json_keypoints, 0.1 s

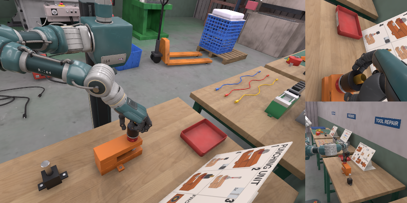R 498 -88 154, 0 -2 -100, 52 85 -2, 49, tips 16 15 124, 23 79 125, 6 79 125, -10 40 66, -21 39 60. Base. Camera 832 -311 593, -60 52 -61, 57 81 14
{"arm": {"points": [498.2, -85.9, 274.2, 479.7, -117.9, 154.9, 516.0, -58.6, 153.6], "thumb": [15.5, 14.6, 124.3], "index": [23.3, 78.8, 125.1], "middle": [6.1, 79.4, 124.8], "ring": [-10.0, 39.8, 65.5], "little": [-21.5, 38.8, 59.8]}, "base": [0.0, 0.0, 0.000]}

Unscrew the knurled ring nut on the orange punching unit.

{"arm": {"points": [498.0, -84.9, 274.9, 471.3, -109.4, 155.4, 524.3, -64.8, 154.5], "thumb": [15.3, 14.1, 124.3], "index": [23.3, 78.6, 125.1], "middle": [6.0, 79.2, 124.8], "ring": [-10.1, 39.8, 65.0], "little": [-21.3, 38.8, 59.9]}, "base": [0.0, 0.1, 0.000]}
